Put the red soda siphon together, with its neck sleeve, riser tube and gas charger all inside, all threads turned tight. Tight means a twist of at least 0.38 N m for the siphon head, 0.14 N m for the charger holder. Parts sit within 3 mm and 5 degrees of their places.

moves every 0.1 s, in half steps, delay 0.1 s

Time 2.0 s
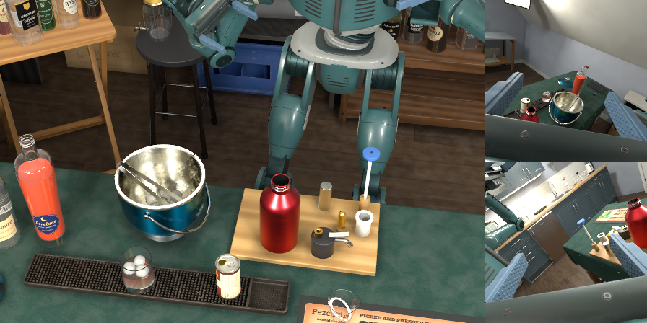C544 R495781652576507435436531430110e477841718 L569726612413507450450497587110e663778621

hold
B502497497
B505491491
B510482482
B513475475
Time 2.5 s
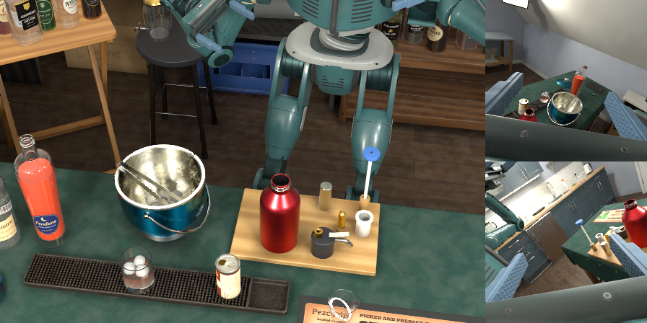C544 R490780653574507433434531431110e473841720 L563726611412507453453497588110e657778617

B515472472
B515473473
B513477477
B509484483
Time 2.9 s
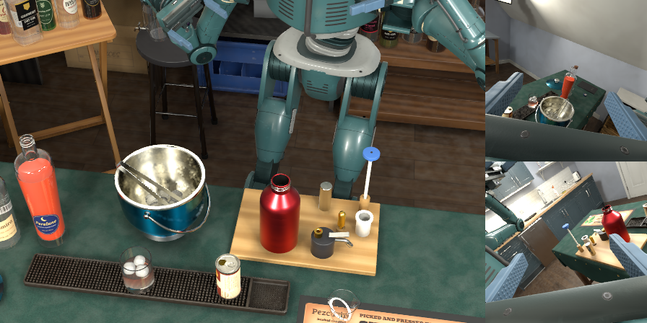C544 R474781655569507428430532436110e464841723 L543726609409507459459497591110e641778609

B504492492
hold
hold
hold
